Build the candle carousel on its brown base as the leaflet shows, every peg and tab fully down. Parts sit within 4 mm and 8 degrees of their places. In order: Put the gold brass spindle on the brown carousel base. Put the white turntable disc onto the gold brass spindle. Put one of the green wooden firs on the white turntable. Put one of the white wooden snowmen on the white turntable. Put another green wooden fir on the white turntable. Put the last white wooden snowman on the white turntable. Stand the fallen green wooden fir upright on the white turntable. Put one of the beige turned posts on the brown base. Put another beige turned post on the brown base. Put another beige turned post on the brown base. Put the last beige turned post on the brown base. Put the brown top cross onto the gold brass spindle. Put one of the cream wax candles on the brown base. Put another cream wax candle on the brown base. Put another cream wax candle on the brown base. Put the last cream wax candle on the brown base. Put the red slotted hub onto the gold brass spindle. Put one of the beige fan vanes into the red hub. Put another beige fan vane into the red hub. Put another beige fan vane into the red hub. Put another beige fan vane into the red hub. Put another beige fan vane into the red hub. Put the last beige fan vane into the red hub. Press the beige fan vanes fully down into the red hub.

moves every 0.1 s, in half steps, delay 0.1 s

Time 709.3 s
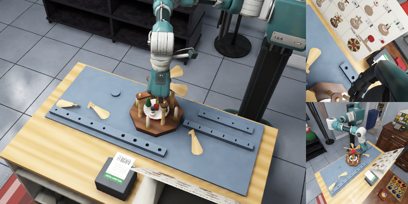C551 R513722444505594535489535407000t515542623i523552625m507552625r490542558l478541552e521671531

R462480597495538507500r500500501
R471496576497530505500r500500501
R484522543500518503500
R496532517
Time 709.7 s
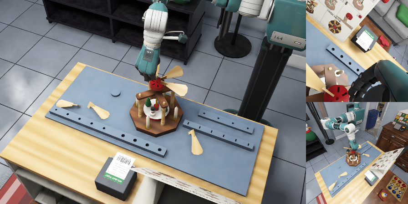C551 R505718463510595529463531412000t515542624i523552625m506551625r490542560l479540554e522677550

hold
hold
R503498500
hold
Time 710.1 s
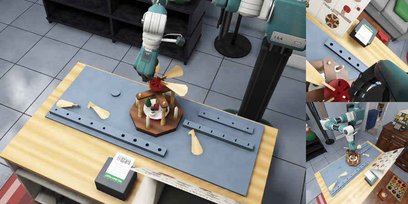C551 R504722465510595530460531414000t515542624i523552625m506551625r490542560l479540554e522678552

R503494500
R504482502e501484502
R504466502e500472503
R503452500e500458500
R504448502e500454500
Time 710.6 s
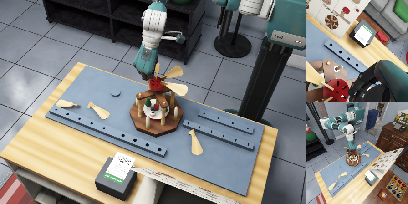C551 R504718465510595530460531414000t515542624i523552625m506551625r490542560l479540554e522675552

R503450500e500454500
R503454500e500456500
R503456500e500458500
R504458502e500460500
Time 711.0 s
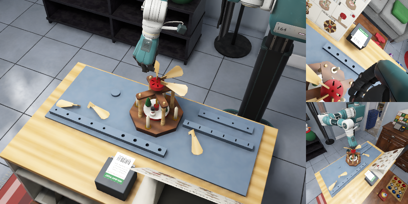C551 R504708465510595530460531414000t515542624i523552625m506551625r490542560l479540554e522665551

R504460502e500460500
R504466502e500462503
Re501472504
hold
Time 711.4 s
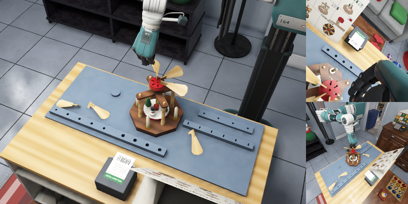C551 R504700465510595530460531414000t515542624i523552625m506551625r490542560l479540554e522657551

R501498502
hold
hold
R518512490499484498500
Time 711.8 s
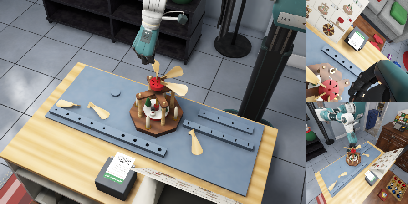C551 R504700465510595530460531414000t515542624i523552625m506551625r490542560l479540554e522655552

R531528478499466496500t500500499i500499500m500501500r500500501l500500501
R542542466499450490500t500496500i500504500m500505500r500500502l500499503
R548548461498440489500t500492500i501508500m500508500r500501503l500499504
R554552458499434487500t500492501i500508500m500508500r500500503l500499504
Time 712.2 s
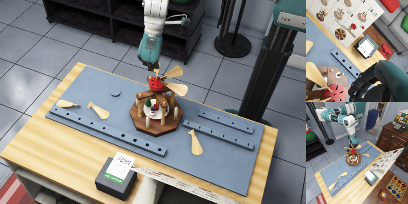C551 R509705461507595531481532407000t515541623i523552625m506553625r490541561l478540555e522655549

R554552458499432487500l500500502
R554554458499434487500l501500501
R554554458501434486500r500499501e496504429
R555552457504434486500e500504418
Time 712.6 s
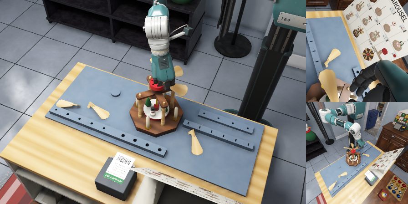C551 R519716452500595532529531409012t515534624i524560625m506560625r490542564l478539559e520656537

R555552457505434488500r500499501e504510411
R555554457506434489500r500499501e509520401
R554556458506432489500e517526398
R554564458508432491500e524534391
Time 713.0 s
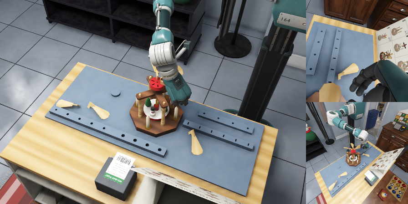C551 R529728443493594534570529435012t515533624i523560625m506561625r490540565l479539559e521658518

R554574458509434492500e536542389
R552580460510438494500e545546391
R549588465510442494500e554558394
R546592468510446496500e563562402
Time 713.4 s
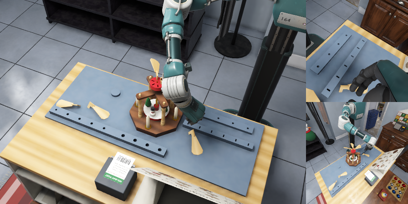C551 R540744434483592534593526476012t515533624i523560625m506561625r490540566l479539559e528665495

R542590469509450498500e571562408
R536576474507458499500
R528560481504466499500
R516532491503480500500
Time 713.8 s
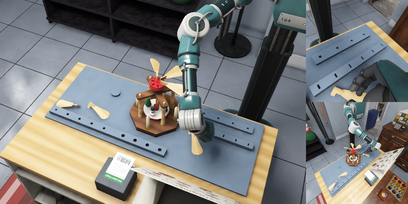C551 R548763427473591532596524513012t515533624i523560625m506561625r490540566l479539559e542678477

R507510499
hold
hold
R503508519500502500500
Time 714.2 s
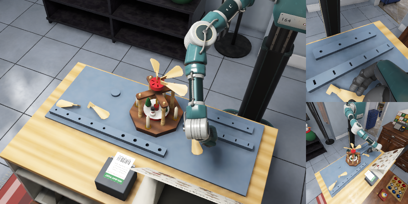C551 R549767426470590531595524521012t515533624i523560625m506561625r490540566l479539559e546681473

R505520536497504500500
R502526548
R501526547
R501524534500502500500
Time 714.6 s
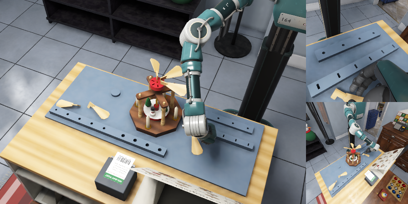C551 R550770432471591530595524519012t515533624i523560625m506561625r490540566l479539559e541682479

R497522521
R495520515e501508502
R495520512
R499510508
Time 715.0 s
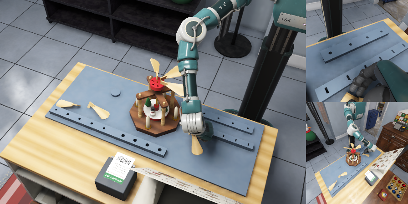C551 R549776437471591531595524519012t515533624i523560625m506561625r490540566l479539559e539683482

R501504504
hold
hold
Rt500503500i500498500m500498500
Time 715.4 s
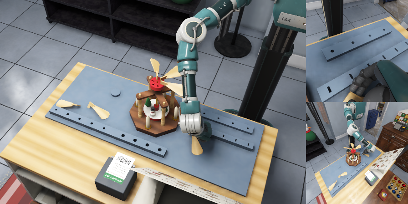C551 R548777438471591530595524518012t515533624i523560625m506561625r490540566l479539559e539684482

Rt500505500i500496500m500496500
Ri500496500
Rt500505500i500495500m500496500
Rt500504500i500495500m500496500
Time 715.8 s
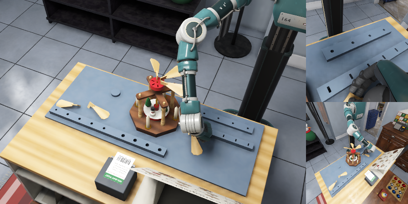C551 R548777438471591530595524518005t515537624i524557625m506557625r490540566l479539559e539684482

Rt500499500i500497500m500496500
Rt500499500i500501500m500495500
Rt500506498i499498499m500499499
Rt501513496i499495498m500499498r500501498l500500499
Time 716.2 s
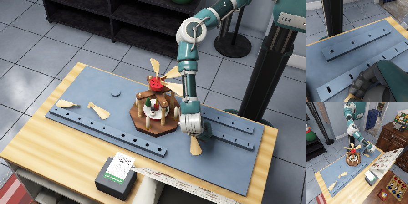C551 R548777438471591530595524518003t515536625i524555626m506553626r490540566l479539559e539684482

Rt501518494i499492497m500497497r500500497l500500497
R503496500m499494497
R505480493i498492497r500500497
R507464483r500500497l501501498
